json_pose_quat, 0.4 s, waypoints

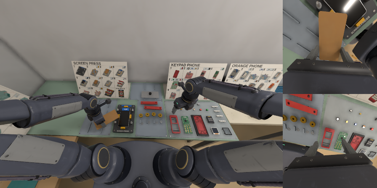R 341 -227 142, 0 0 -100, 34 -94 0, 79. L 279 264 78, -1 0 -100, -80 -59 0, 70. Base. Camera 47 3 664, 62 2 -79, 3 -100 0
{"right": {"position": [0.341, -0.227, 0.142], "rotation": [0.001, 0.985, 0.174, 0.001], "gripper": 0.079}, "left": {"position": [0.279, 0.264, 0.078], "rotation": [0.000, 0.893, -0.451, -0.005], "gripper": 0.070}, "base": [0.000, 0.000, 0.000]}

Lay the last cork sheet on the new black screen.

{"right": {"position": [0.340, -0.227, 0.141], "rotation": [0.001, 0.984, 0.176, 0.001]}, "left": {"position": [0.296, 0.194, 0.077], "rotation": [0.004, 0.977, -0.212, -0.005], "gripper": 0.061}, "base": [0.000, 0.000, -0.001]}
